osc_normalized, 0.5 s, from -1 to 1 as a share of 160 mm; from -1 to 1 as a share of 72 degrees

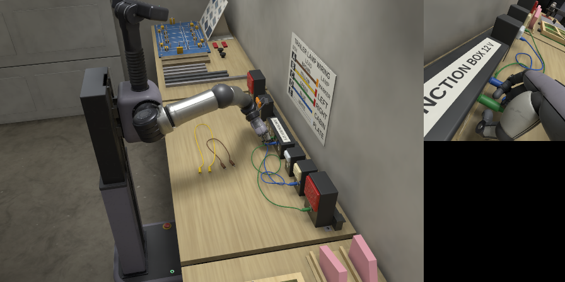R 573 1 853, 47 -2 -88, -4 -100 0, 12, tips 14 21 90, 15 55 91, 5 36 60, -9 34 53. Base. Camera 112 -1310 1845, 12 80 -59, 98 -18 -4

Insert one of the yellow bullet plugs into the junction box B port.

[-0.226, -0.026, 0.180, -0.002, -0.025, -0.082, 0.67, 0.000, 0.000, 0.000, -0.004, 0.000, -0.004, 0.000, -0.001, 0.008, 0.000, -0.002, 0.007, 0.000, 0.000, 0.000]
